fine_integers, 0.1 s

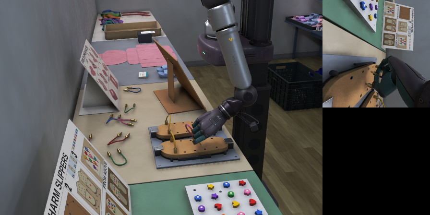R 259 402 64, 47 -48 -74, 71 71 0, 0, tips 18 39 105, 18 60 107, 6 45 63, -10 43 56, -22 41 51. Base. Camera 495 1451 689, -10 -90 -42, -99 13 -4
25873,40243,6373,9312,22487,-3668,0,1771,3950,10476,1841,6002,10672,641,4476,6267,-1003,4324,5587,-2178,4132,5112,0,0,0

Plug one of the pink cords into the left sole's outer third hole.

27688,39687,5493,9279,22524,-3645,49,1988,5305,9605,2118,4655,9913,643,4485,6269,-1015,4352,5565,-2108,4046,5173,-7,3,-1
